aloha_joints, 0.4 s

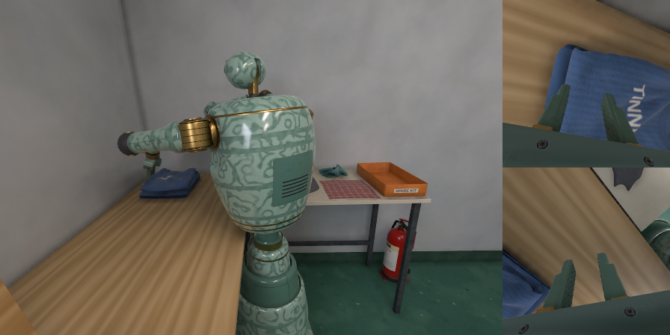R joints 113 14 -105 90 142 -105 -8, 459 -51 1058, -8 -11 -99, -92 -38 12, 30. L joints 87 36 -92 70 -137 78 73, 658 290 938, 39 12 -91, 77 -59 25, 41. Torso joints 346. Base. Camera -681 536 1357, 78 -54 -31, -58 -82 -4
[1.523, 0.628, -1.613, 1.222, -2.389, 1.358, 1.282, 0.38, 1.978, 0.247, -1.833, 1.564, 2.484, -1.841, -0.139, 0.27, 0.346, 0.000, 0.000, 0.000]

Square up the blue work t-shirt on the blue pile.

[1.521, 0.510, -1.604, 1.116, -2.368, 1.345, 1.231, 0.38, 1.978, 0.250, -1.832, 1.567, 2.482, -1.840, -0.139, 0.27, 0.346, 0.000, -0.001, 0.059]
